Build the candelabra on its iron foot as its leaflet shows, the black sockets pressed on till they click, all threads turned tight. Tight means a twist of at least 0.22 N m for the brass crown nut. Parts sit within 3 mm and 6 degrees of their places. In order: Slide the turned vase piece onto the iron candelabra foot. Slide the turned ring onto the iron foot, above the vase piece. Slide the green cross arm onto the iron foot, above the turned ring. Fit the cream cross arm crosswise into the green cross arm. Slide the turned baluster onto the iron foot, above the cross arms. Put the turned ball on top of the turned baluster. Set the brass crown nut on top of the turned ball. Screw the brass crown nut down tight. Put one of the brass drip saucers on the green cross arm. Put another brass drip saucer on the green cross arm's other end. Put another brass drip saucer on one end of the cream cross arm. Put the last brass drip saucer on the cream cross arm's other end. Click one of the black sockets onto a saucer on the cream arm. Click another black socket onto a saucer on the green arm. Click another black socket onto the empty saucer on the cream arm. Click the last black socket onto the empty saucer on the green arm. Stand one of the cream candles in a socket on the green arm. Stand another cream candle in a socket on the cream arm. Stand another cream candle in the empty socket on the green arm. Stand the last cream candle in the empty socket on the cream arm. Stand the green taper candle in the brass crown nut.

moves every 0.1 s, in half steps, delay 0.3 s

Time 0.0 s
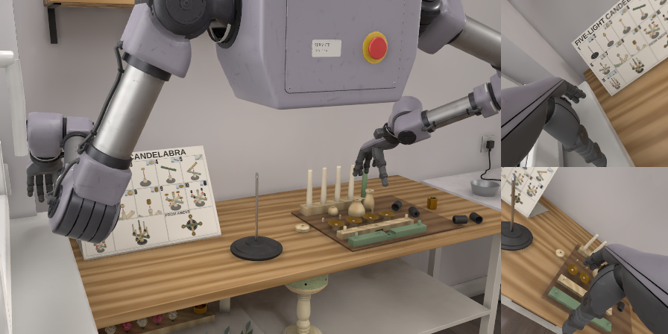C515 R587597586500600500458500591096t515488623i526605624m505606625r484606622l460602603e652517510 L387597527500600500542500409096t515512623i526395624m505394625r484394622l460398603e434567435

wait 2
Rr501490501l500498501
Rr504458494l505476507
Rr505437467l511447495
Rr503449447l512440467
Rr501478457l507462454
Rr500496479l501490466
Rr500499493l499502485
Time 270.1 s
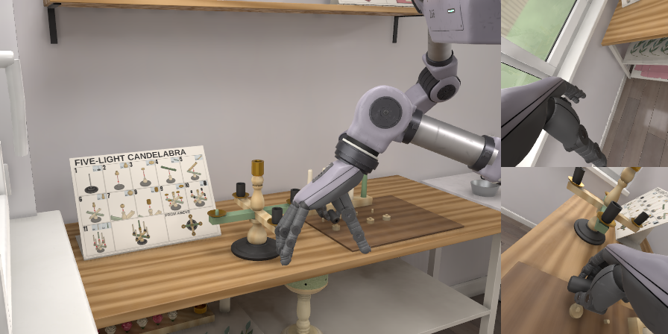C515 R561636620510600500405510471021t514529624i522565625m505566625r488543556l472540551e633535601 L528579423513597482598484487096t515512623i526395624m505394625r484394622l460398603e623548426

R388440499539514516500
R389432493540516518500
R394426488538518518500
R398420483536520522500
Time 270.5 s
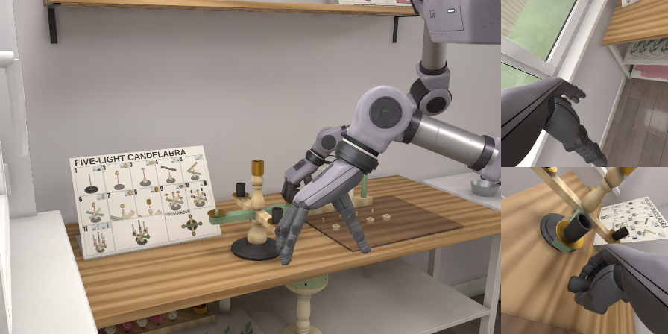C515 R535624624503596526403508479021t514530624i522565625m505566625r488543556l472540551e624543591 L528579423513597482598484487096t515512623i526395624m505394625r484394622l460398603e623548426

R401420477535520524500
R401426466531518525500
R397432455527514526500
R400448438524508524500
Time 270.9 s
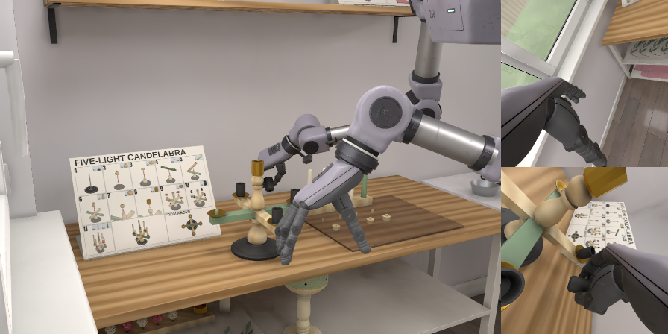C515 R512608623495586550400497494021t514530624i522565625m505566625r488543556l472540551e612550577 L528579423513597482598484487096t515512623i526395624m505394625r484394622l460398603e623548426

R409464422524500520500
R429492405528490509500
R447516393534482498500
R467536382539474489500
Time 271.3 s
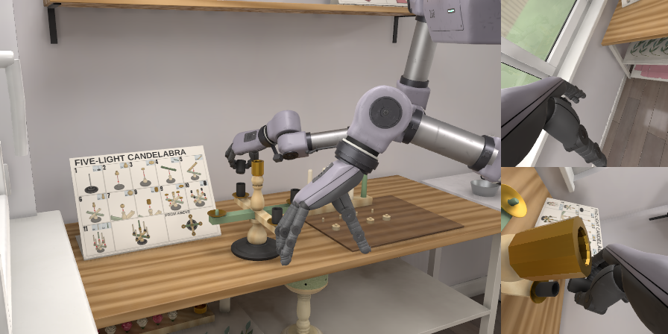C515 R490594613486573566402480501021t514530624i522565625m505566625r488543556l472540551e597552563 L528579423513597482598484487096t515512623i526395624m505394625r484394622l460398603e623548426

R482546383542470485500
R491550400540470485500
R495550426534474488500
R500548464521484494500
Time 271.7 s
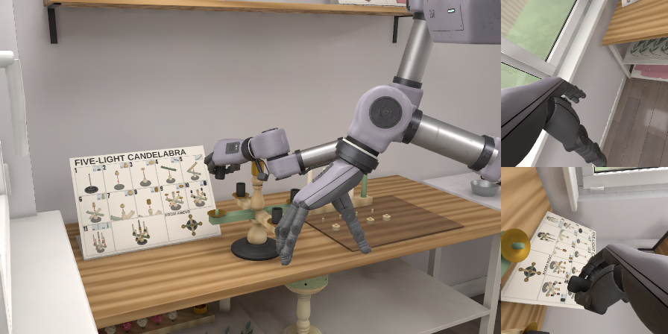C515 R479597590477555580403485482021t514530624i522565625m505566625r488543556l472540551e590551551 L528579423513597482598484487096t515512623i526395624m505394625r484394622l460398603e623548426

R502544487510492496500
R502526502
Rt507535484i498478492m500486495
R502502502t506528489i498482494m500490497r500501500
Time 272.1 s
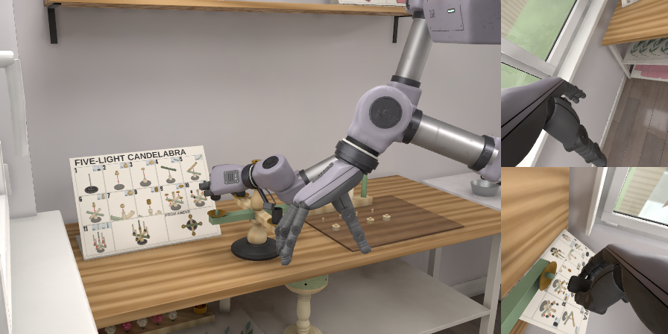C515 R478606576468539586406497466021t514530624i522565625m505566625r488543556l472540551e586550550 L528579423513597482598484487096t515512623i526395624m505394625r484394622l460398603e623548426

hold
hold
Rt504528489
hold
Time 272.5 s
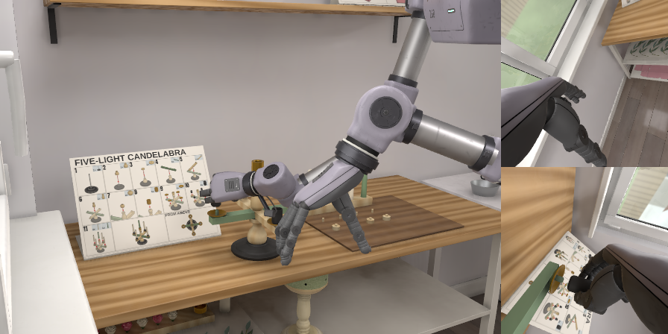C515 R478609576468539586406498466022t516529624i522566625m505566625r488543556l472540551e586550550 L528579423513597482598484487096t515512623i526395624m505394625r484394622l460398603e623548426

R502500502
hold
hold
hold
R502504500496500501500
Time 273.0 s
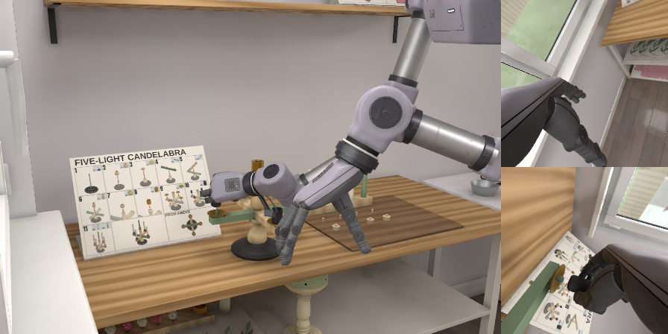C515 R478609577468539586406498466022t516529624i522566626m505566625r488543556l472540551e587550550 L528579423513597482598484487096t515512623i526395624m505394625r484394622l460398603e623548426

R502510500494500499500t503527489
R502510500
R500508500
R500510500
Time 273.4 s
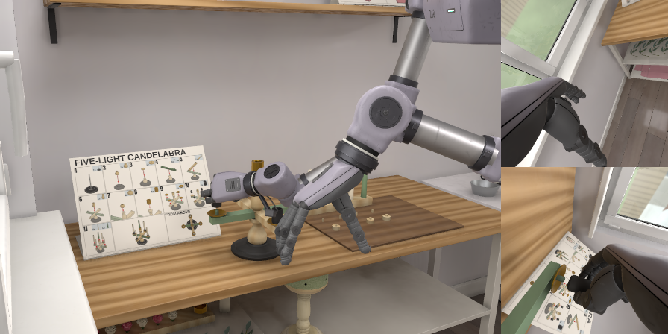C515 R479610577468541585406497466022t516529624i522566626m505566625r488543556l472540551e587550550 L528579423513597482598484487096t515512623i526395624m505394625r484394622l460398603e623548426

R500512500
R500510500
R500510500
hold
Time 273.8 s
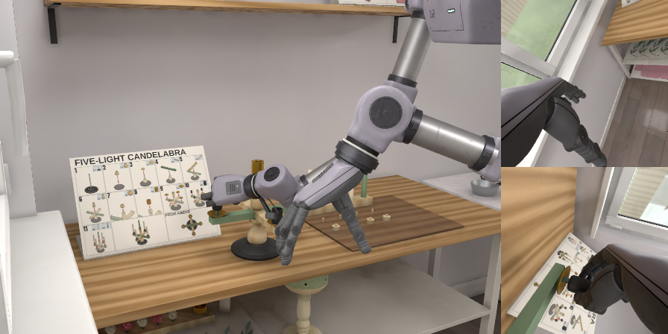C515 R479612577468542585406497466022t515529624i522566625m505566625r488543556l472540551e585550551 L528579423513597482598484487096t515512623i526395624m505394625r484394622l460398603e623548426

hold
Rt502527490
hold
R500502500
R500506500
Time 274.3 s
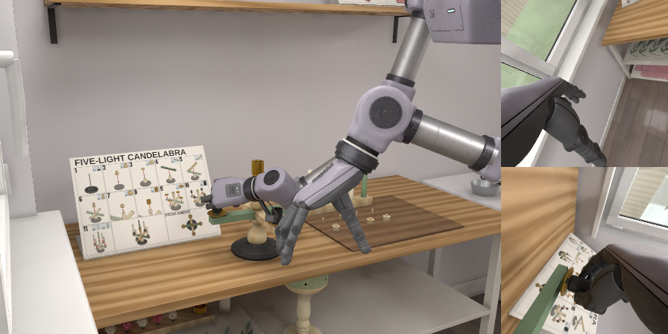C515 R479613577468542585406497466022t515529624i522566625m505566625r488543556l472540551e584549551 L528579423513597482598484487096t515512623i526395624m505394625r484394622l460398603e623548426

R502512500
R504518499
R506520499t505531487i498480493m500488495
R508520499t506535485i498478492m500486494
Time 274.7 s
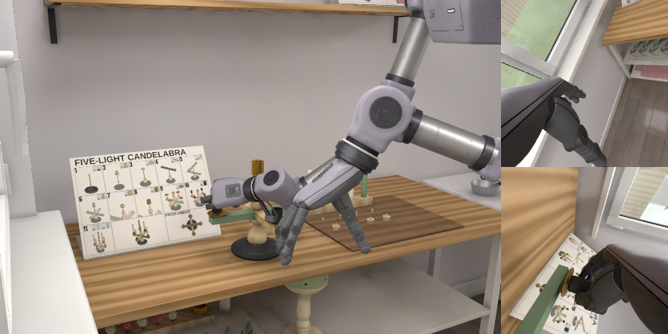C515 R479614577468542585406497466022t514529624i522566625m505566625r488543556l472540551e583549552 L528579423513597482598484487096t515512623i526395624m505394625r484394622l460398603e623548426

R510526498t508538482i498476491m500484493
R514528500
R514530498t508538482i498478492m500482491
R516530497
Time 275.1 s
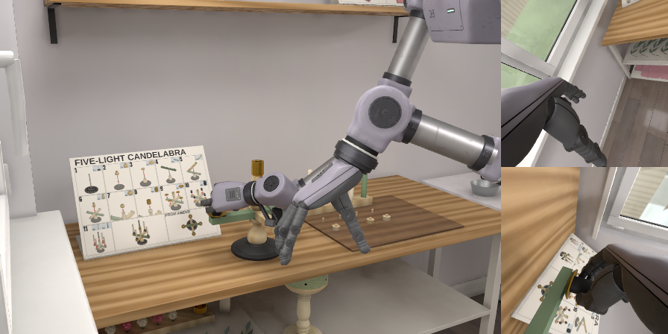C515 R478616576467541585406496466021t512530623i522565625m505566625r488543556l472540551e581548552 L528579423513597482598484487096t515512623i526395624m505394625r484394622l460398603e623548426

hold
hold
hold
R510514500
